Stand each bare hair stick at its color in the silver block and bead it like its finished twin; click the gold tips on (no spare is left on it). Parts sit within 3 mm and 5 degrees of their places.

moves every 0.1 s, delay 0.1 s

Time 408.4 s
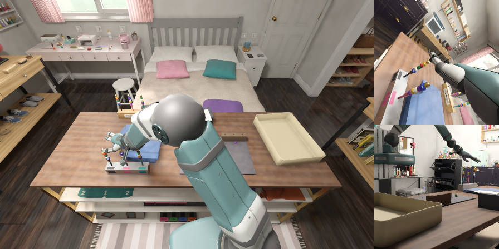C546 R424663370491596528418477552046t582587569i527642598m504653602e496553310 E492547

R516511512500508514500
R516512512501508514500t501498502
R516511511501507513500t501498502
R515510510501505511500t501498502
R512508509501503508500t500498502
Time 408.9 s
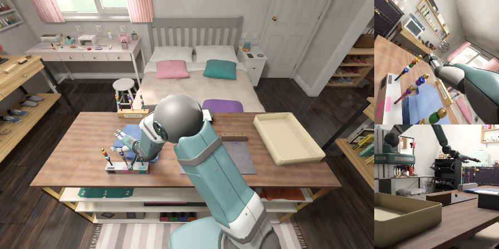C546 R428667372474591531433459562049t583584572i527642598m504653602e495556313 E492547

R510506509501502506500t500498502
R509504509501501504500
R507503508t501498502
Rt501498502
R505502507
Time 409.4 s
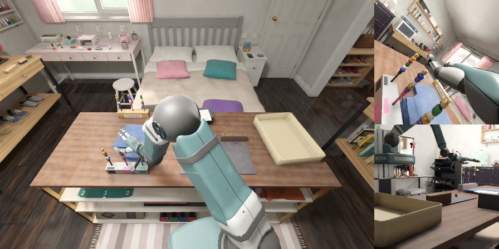C546 R430669373468588534438453563051t583581575i527642598m504653602e494559316 E492547

Rt500498501
Rt501498501
Rt501498501
Rt501497501
Rt501497501
R505501507499500501500t501497501
Rt502497501
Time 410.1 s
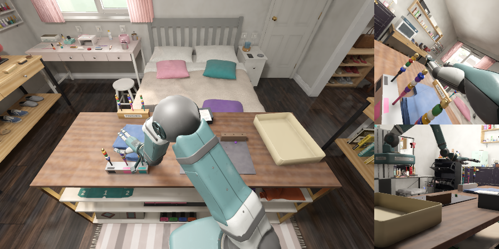C546 R430669373467588534439453563056t585577577i527642598m504653602e494559316 E492547

Rt502497501
Rt503496501
Rt503496501
Rt503496501
Rt503496500
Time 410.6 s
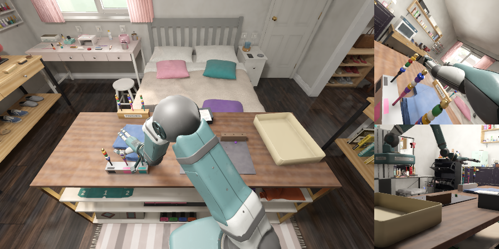C546 R430668373467588534439453564061t588572579i527642598m504653602e494559316 E492547

Rt503496500
Rt503496500
Rt503496500
Rt503496500
Rt503496500
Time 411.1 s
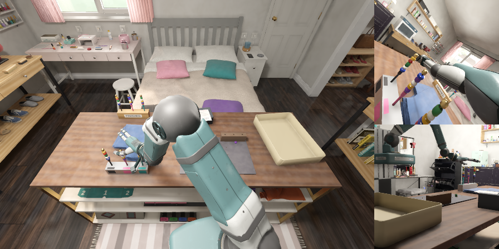C546 R430668373467588534439453564066t592566579i527642598m504653602e494559316 E492547

R506505507t503496499
R507516508t503496499
R507525508t503496499
R507528508t503496499
R506524507t503496499
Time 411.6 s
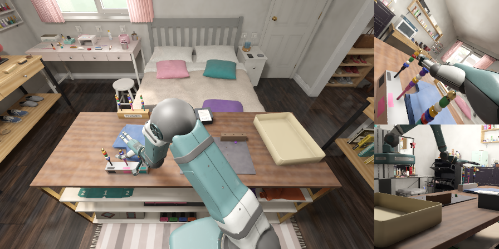C546 R431677373467588534439453564072t597560578i527642598m504653602e491564319 E492547

R506517506t503496499
R505511507t503496499
R505510507t503496499
R505511507t503496499
R505514506t503496499
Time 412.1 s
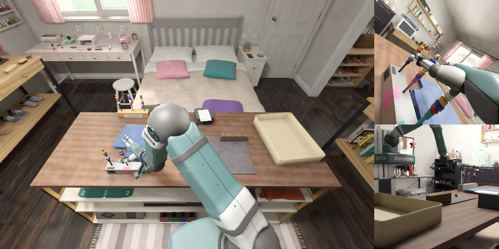C545 R430681374467588534439453564078t601555577i527642598m504653602e489568322 E492547

R505516506t503496499
Rt503496498
Rt503496498
Rt502496498
Rt502496498
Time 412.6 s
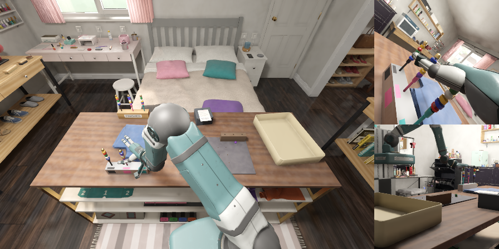C545 R431682374469589533438454564084t605549574i527642598m504653602e489568322 E492547

R504515506t502496498
R504516506t502496498
R505518506t502496498
R505519506t502496498
Rt502496498
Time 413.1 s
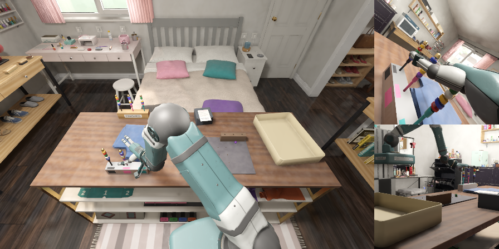C545 R430682374469589533438454564089t608543572i527642598m504653602e488569322 E492547

Rt502496498
Rt502496498
Rt502496498
Rt502496498
R504518506t502496497
